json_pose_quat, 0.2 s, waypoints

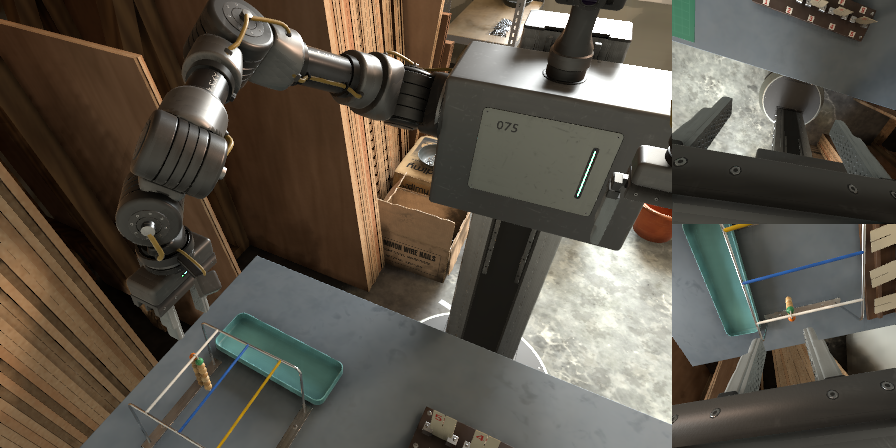R 597 -402 209, 1 0 -100, 100 -7 1, 44. L 358 148 356, 0 0 -100, 0 -100 0, 110. Base. Camera 913 -18 785, -68 -32 -67, -41 91 -1
{"right": {"position": [0.597, -0.402, 0.209], "rotation": [0.001, 0.733, 0.681, 0.003], "gripper": 0.044}, "left": {"position": [0.358, 0.148, 0.356], "rotation": [0.000, 1.000, 0.000, 0.000], "gripper": 0.110}, "base": [0.000, 0.000, 0.000]}

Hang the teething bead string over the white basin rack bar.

{"right": {"position": [0.578, -0.389, 0.241], "rotation": [0.000, 0.733, 0.681, 0.002]}, "left": {"position": [0.357, 0.148, 0.356]}}
